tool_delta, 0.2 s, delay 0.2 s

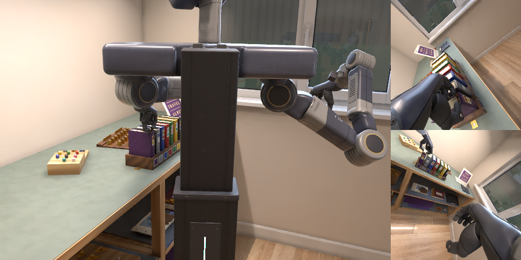R 458 300 1309, 0 99 14, -60 -11 79, 50, tips 15 14 124, 21 79 125, 4 79 125, -13 80 122, -27 82 109. L -182 429 1462, 0 100 0, -36 0 -93, 9, tips 17 -29 107, 18 -63 108, 6 -44 69, -9 -40 61, -21 -39 56. Base. Camera 590, 0 28 96, 100 -2 0

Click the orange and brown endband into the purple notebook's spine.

R500500500500500500501t500500500i500501500m500500500r500500500l500500500 L501500512500500500491t502483491i504518490m500500496r500500497l500499498 B500500500
